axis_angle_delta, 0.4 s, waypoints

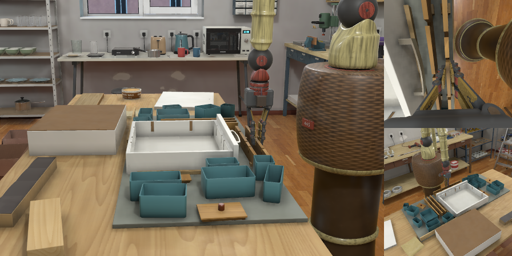R 352 -79 58, 0 0 -100, -95 32 0, 9. Base. Camera 1141 1201 509, -38 -89 -27, -92 39 0

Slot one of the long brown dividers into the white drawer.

position: 1.8 -0.7 10.1; rotation: 0.00 0.00 -1.00 17.1; gripper: 0.0
base: 0.0 0.0 0.0
